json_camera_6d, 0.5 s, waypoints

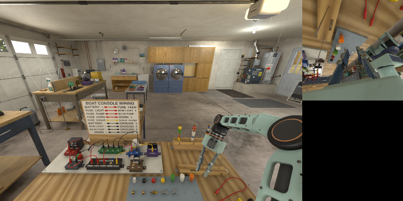R 274 370 576, -42 91 -4, 65 27 -71, 30. Base. Camera 682, 0 -94 -34
{"arm": {"position": [0.274, 0.370, 0.576], "rotation": [0.631, 0.323, 0.705, 0.654, 0.267, -0.708], "gripper": 0.030}, "base": [0.000, 0.000, 0.000]}

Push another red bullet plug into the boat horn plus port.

{"arm": {"position": [0.386, 0.428, 0.551], "rotation": [0.572, 0.613, 0.545, 0.466, 0.303, -0.831], "gripper": 0.030}, "base": [0.000, 0.000, 0.000]}
